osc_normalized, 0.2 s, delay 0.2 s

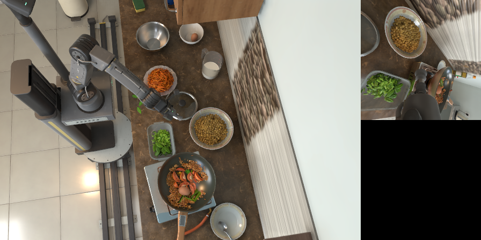R 540 -251 249, 64 -35 -68, 54 -43 72, 40. Base. Camera 445 -733 1662, 6 32 -95, 99 -15 2

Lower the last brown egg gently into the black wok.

[0.079, 0.293, -0.020, -0.006, 0.003, 0.121, -1.00, 0.000, 0.000, 0.000]
